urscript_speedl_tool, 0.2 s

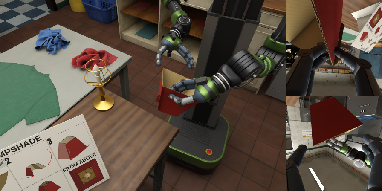R 124 539 673, 6 21 -98, 99 13 9, 118, tips 0 -68 146, 12 67 147, -12 67 146. L 97 525 487, -79 53 30, -30 9 -95, 0, tips 0 6 144, 12 -6 146, -12 -6 146. Camera 857, -1 74 68, 100 1 0

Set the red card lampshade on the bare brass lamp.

speedl(in_tool([-0.012, 0.004, 0.026, -0.07, -0.03, 0.12]), a=5) # right
rq_move(17) # right
set_thumb([0.000, 0.000, 0.000]) # right
set_index([0.000, 0.000, 0.000]) # right
set_middle([0.000, 0.000, 0.000]) # right
speedl(in_tool([-0.082, 0.077, -0.006, 0.32, -0.07, -0.64]), a=5) # left
rq_move(255) # left
set_thumb([0.000, 0.000, 0.000]) # left
set_index([0.000, 0.000, 0.000]) # left
set_middle([0.000, 0.000, 0.000]) # left
